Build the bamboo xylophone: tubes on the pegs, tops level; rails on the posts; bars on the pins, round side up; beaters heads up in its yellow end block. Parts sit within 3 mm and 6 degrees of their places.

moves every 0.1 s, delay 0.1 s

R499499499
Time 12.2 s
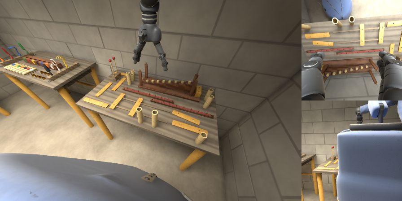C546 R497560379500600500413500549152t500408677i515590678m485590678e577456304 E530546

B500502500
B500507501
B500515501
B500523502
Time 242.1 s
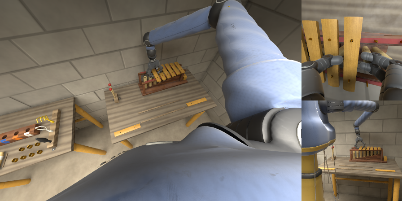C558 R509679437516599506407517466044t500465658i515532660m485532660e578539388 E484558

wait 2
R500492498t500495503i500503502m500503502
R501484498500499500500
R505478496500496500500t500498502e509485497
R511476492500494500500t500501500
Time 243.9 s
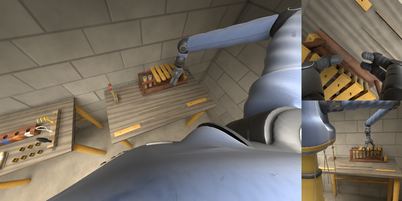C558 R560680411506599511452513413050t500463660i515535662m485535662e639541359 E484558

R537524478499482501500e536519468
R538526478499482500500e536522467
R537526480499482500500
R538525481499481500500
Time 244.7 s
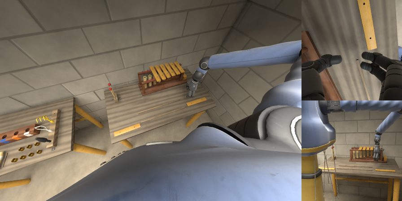C558 R594703395500600509504509400050t500463660i515535662m485535662e663551334 E484558

R541525481500484500500e517503476
R540523482499486500500e514504479
R535517484499488500500e514509477
R532514485500490500500e514511476
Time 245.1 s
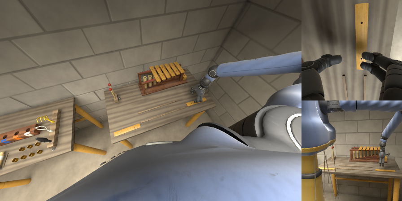C558 R611714388498600507526507404050t500463660i515535662m485535662e669554324 E484558

R523508489500493500500e511507481
R514506492500496500500e506506489
R506505496
R501506499
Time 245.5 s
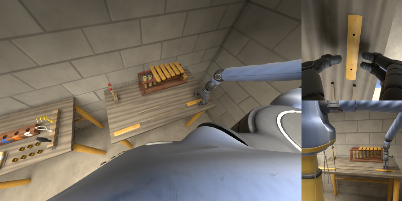C558 R618717385497600507533507406050t500463660i515535662m485535662e672556319 E484558

R499504500
R499501499
hold
hold
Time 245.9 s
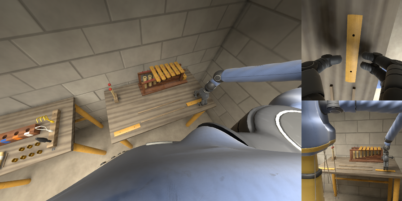C558 R618719385498600507533507406050t500463660i515535662m485535662e672556319 E484558

R498505499t500502499i500499500m500499500
R497512500t500505498i500497499m500497499
R498516500t500502499i500499500m500499500
R500515499t500504499i500497499m500497499
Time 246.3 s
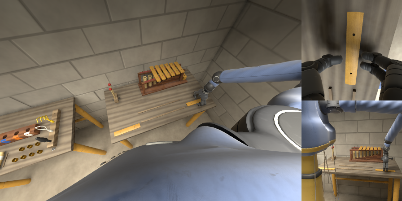C558 R617724385498600507532507406045t500466659i515533661m485533661e670558322 E484558

R499511499t500506498i500495498m500495498
R500506498t500507498i500494498m500494498
R499502499t500497500i500502500m500502500
Rt500494501
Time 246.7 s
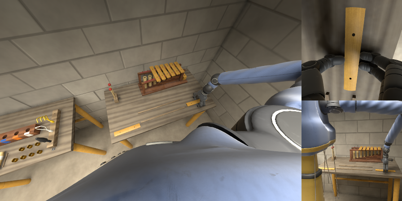C558 R618727385498600506533507406037t500470658i515530659m485530659e669560324 E484558

R499501500501500500500t500493501i500506501m500506501
Rt500497501i500505502m500505502
Rt500503500i500498502m500498502
hold
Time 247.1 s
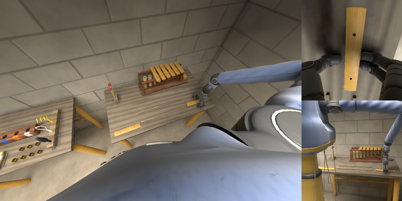C558 R617727385498600507533507406044t500465659i515532659m485532659e669560324 E484558

Ri500497502m500497502
Rt500506500i500496501m500496501
Ri500496501m500496501
Rt500499500i500496501m500496501
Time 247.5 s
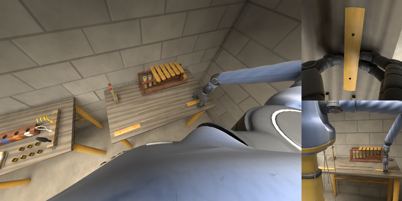C558 R618727385498600506533507406036t500469659i515528660m485528659e669560324 E484558

Rt500501499i500499500m500499500
Rt500506497i500495499m500495499
Rt500512495i500493497m500493497
Rt500512495i500492497m500492497
Ri500491497m500491497
Rt500511496m500491498
hold
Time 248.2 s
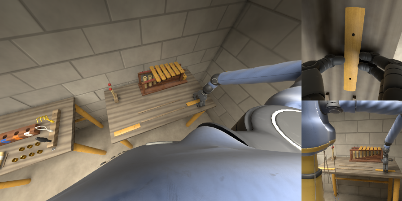C558 R617727385498600507533507406033t500471658i515527658m485527658e669560324 E484558

Ri500491498
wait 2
R500498499
R500495499
R499492499
R499488499
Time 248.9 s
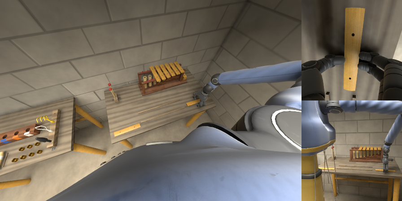C558 R618726385498600507533508406032t500471659i515526659m485526659e670559323 E484558

R498482500500502500500t500513494i500491497m500491497
R496476500500504500500
R488469502500507500500
R481464505501509500500e500490501
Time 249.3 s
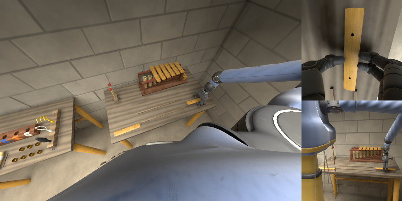C558 R616718385498600507529508404032t500471659i515526659m485526659e672557319 E484558

R470460509501511500500e497492506
R463459511500514500500e494493512
R459461510500515500500
R459462510501515500500
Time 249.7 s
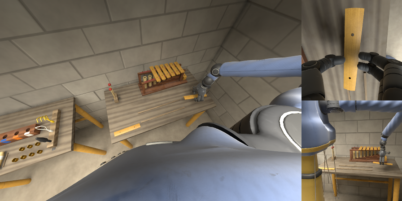C558 R604702390499600509511509401032t500471659i515526659m485526659e670553323 E484558

R458462509501516500500
R457462509500517500500
R456464510500517500500
R455466512501517499500e476491534
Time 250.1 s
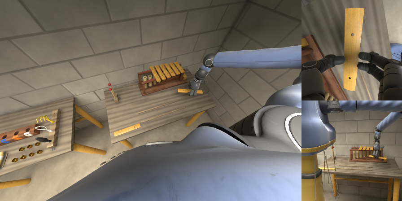C558 R586686394501599511486511402032t500471659i515526659m485526659e664551333 E484558

R454469514501518499500
R454471517501518500500
R453476518501518500500
R452479520501518499500
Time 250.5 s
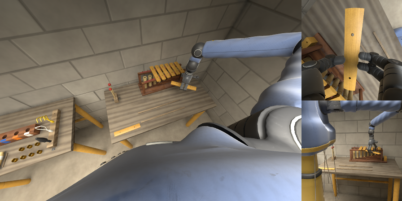C558 R567674401504599512461512409032t500471659i515526659m485526659e650548349 E484558

R451484522500518499500e454493542
R449487523500518499500
R449490524501518499500
R450493524502518499500
